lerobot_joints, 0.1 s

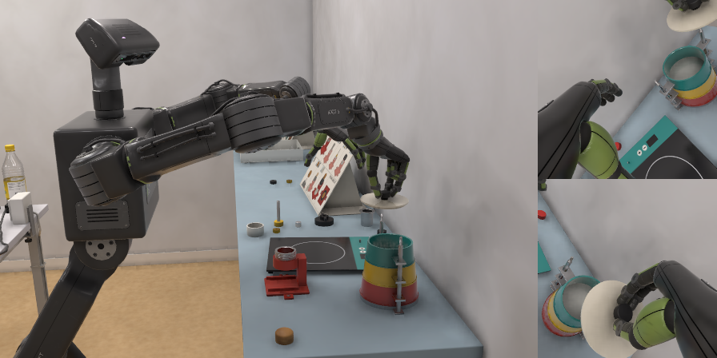R joints 111 21 -110 72 97 -51 25, 632 -58 291, 1 0 -100, 89 46 1, 17, tips 15 30 124, 24 62 125, 6 63 125, -10 43 56, -22 42 50. L joints 104 47 -92 98 -100 66 -146, 560 176 296, 1 1 -100, -94 35 -1, 96, tips 15 24 116, 21 -118 117, 4 -118 118, -12 -119 114, -28 -115 94. Torso joints 458. Base. Camera 289 -1299 664, 6 96 -26, 100 -7 -3
{"right_j1.pos": 111.5, "right_j2.pos": 21.4, "right_j3.pos": -109.7, "right_j4.pos": 71.8, "right_j5.pos": 97.1, "right_j6.pos": -51.0, "right_j7.pos": 24.8, "right_grip.pos": 18, "right_thumb_x.pos": 15.0, "right_thumb_y.pos": 30.4, "right_thumb_z.pos": 124.2, "right_index_x.pos": 23.7, "right_index_y.pos": 61.7, "right_index_z.pos": 124.9, "right_middle_x.pos": 5.7, "right_middle_y.pos": 62.8, "right_middle_z.pos": 125.5, "right_ring_x.pos": -9.7, "right_ring_y.pos": 43.0, "right_ring_z.pos": 55.8, "right_little_x.pos": -21.8, "right_little_y.pos": 41.8, "right_little_z.pos": 50.4, "left_j1.pos": 104.1, "left_j2.pos": 47.2, "left_j3.pos": -91.7, "left_j4.pos": 97.9, "left_j5.pos": -100.0, "left_j6.pos": 65.6, "left_j7.pos": -145.9, "left_grip.pos": 100, "left_thumb_x.pos": 14.9, "left_thumb_y.pos": 23.8, "left_thumb_z.pos": 115.9, "left_index_x.pos": 20.9, "left_index_y.pos": -117.6, "left_index_z.pos": 116.5, "left_middle_x.pos": 3.5, "left_middle_y.pos": -118.3, "left_middle_z.pos": 117.5, "left_ring_x.pos": -12.3, "left_ring_y.pos": -119.2, "left_ring_z.pos": 114.2, "left_little_x.pos": -28.2, "left_little_y.pos": -115.3, "left_little_z.pos": 93.8, "t1.pos": 458.3, "forward.pos": 0.0, "left.pos": 0.0, "turn_left.pos": 0.0}

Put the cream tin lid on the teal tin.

{"right_j1.pos": 106.7, "right_j2.pos": 13.6, "right_j3.pos": -108.3, "right_j4.pos": 61.8, "right_j5.pos": 97.0, "right_j6.pos": -49.8, "right_j7.pos": 21.3, "right_grip.pos": 2, "right_thumb_x.pos": 15.7, "right_thumb_y.pos": 49.6, "right_thumb_z.pos": 118.1, "right_index_x.pos": 22.6, "right_index_y.pos": 53.4, "right_index_z.pos": 122.0, "right_middle_x.pos": 5.4, "right_middle_y.pos": 52.0, "right_middle_z.pos": 120.6, "right_ring_x.pos": -9.8, "right_ring_y.pos": 43.2, "right_ring_z.pos": 55.6, "right_little_x.pos": -21.2, "right_little_y.pos": 41.0, "right_little_z.pos": 51.0, "left_j1.pos": 106.4, "left_j2.pos": 55.7, "left_j3.pos": -90.5, "left_j4.pos": 102.1, "left_j5.pos": -95.9, "left_j6.pos": 68.0, "left_j7.pos": -151.1, "left_grip.pos": 100, "left_thumb_x.pos": 14.8, "left_thumb_y.pos": 23.9, "left_thumb_z.pos": 115.8, "left_index_x.pos": 20.9, "left_index_y.pos": -118.2, "left_index_z.pos": 115.8, "left_middle_x.pos": 3.6, "left_middle_y.pos": -118.9, "left_middle_z.pos": 117.3, "left_ring_x.pos": -12.4, "left_ring_y.pos": -119.2, "left_ring_z.pos": 114.2, "left_little_x.pos": -28.1, "left_little_y.pos": -115.1, "left_little_z.pos": 93.7, "t1.pos": 458.7, "forward.pos": -0.1, "left.pos": -0.2, "turn_left.pos": 0.0}
